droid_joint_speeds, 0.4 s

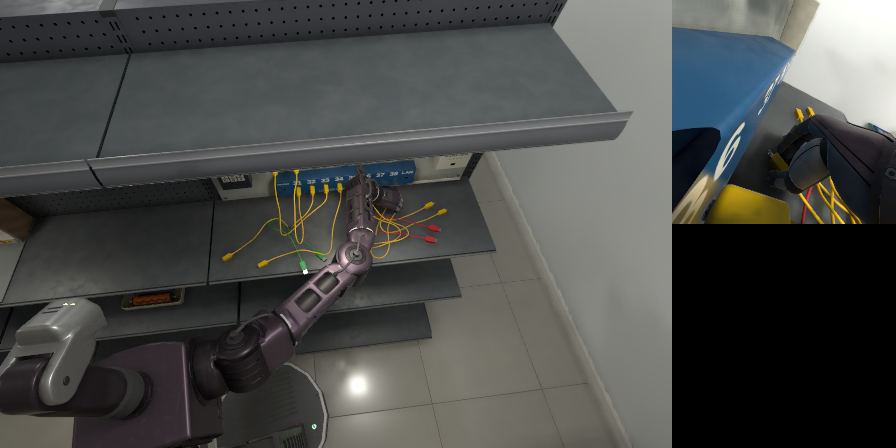R joints 56 61 -56 48 32 -73 106, 477 -646 1067, 22 -15 -96, -32 -95 8, 25, tips 13 20 105, 18 58 105, 4 57 105, -10 58 102, -23 61 92. Torso joints 839. Base. Camera -72 -302 2001, 48 -14 -87, -29 -96 -1

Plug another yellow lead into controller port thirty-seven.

[0.00, 0.00, 0.00, -0.01, 0.00, 0.01, 0.00, 0.83, 0.000, 0.020, 0.002, 0.000, -0.015, 0.001, 0.001, -0.017, 0.001, -0.001, -0.015, 0.000, 0.000, -0.019, 0.000, 0.000, 0.000, 0.000, 0.000]
